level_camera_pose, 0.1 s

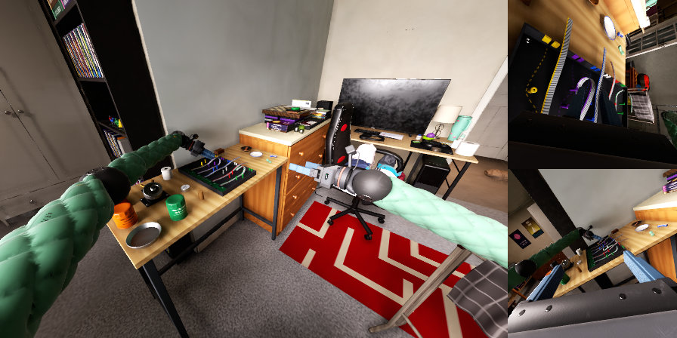R 167 276 522, -73 7 68, 67 29 68, 110. L -255 429 935, 80 58 14, 56 -64 -53, 28. Camera 1339, 0 48 87, 100 0 0
R542569381427507568567529568110 L436607484580558514556436447028

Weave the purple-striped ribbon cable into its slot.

L439610485580558514556436448028
